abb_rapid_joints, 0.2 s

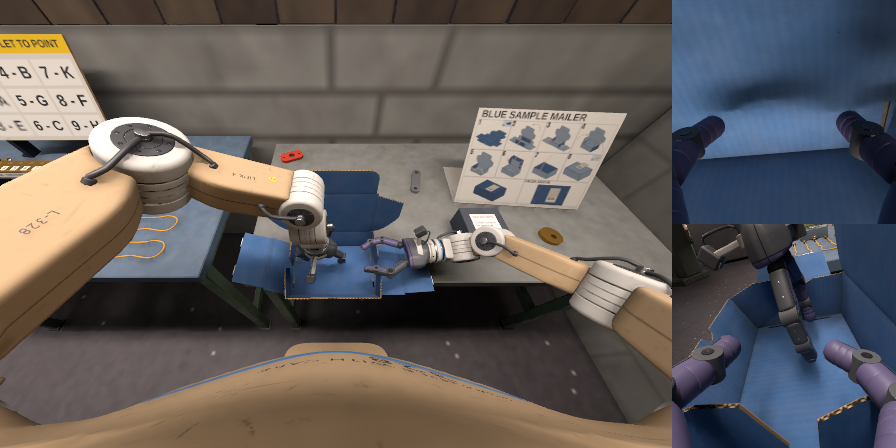R joints 40 35 -70 67 -38 51 123, 359 -85 891, -4 99 -12, 97 1 -24, 57, tips 0 -38 146, 0 35 146. L joints 85 -4 -115 85 -62 -16 84, 379 37 838, 21 -5 -98, 10 99 -3, 78, tips 0 45 147, 0 -50 148. Torso joints 552. Base. Head 0 54. Camera 92 -2 1411, 58 0 -81, 0 -100 0
T_ROB_R: MoveAbsJ [39.9,35.5,-69.6,67.4,-38.2,50.5,123.0], vmax, fine, tool0;
T_ROB_R: g_MoveTo 56.6;
T_ROB_R: Set_thumb [0.0,-38.0,146.1];
T_ROB_R: Set_index [0.0,35.2,145.9];
T_ROB_L: MoveAbsJ [84.8,-4.3,-114.9,85.4,-62.1,-16.1,83.9], vmax, fine, tool0;
T_ROB_L: g_MoveTo 77.7;
T_ROB_L: Set_thumb [0.0,44.7,146.9];
T_ROB_L: Set_index [0.0,-49.7,148.1];
Set_torso [552.1];
Set_base [0.0,0.0,0.0];
Set_head [-0.1,54.3];

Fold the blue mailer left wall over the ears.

T_ROB_R: MoveAbsJ [39.7,35.3,-69.6,67.0,-38.3,50.7,123.1], vmax, fine, tool0;
T_ROB_R: g_MoveTo 59.0;
T_ROB_R: Set_thumb [0.0,-38.2,146.1];
T_ROB_R: Set_index [0.0,37.8,146.9];
T_ROB_L: MoveAbsJ [88.5,-3.1,-109.7,91.8,-67.9,-13.7,92.7], vmax, fine, tool0;
T_ROB_L: g_MoveTo 74.6;
T_ROB_L: Set_thumb [0.0,44.1,146.6];
T_ROB_L: Set_index [0.0,-45.9,147.1];
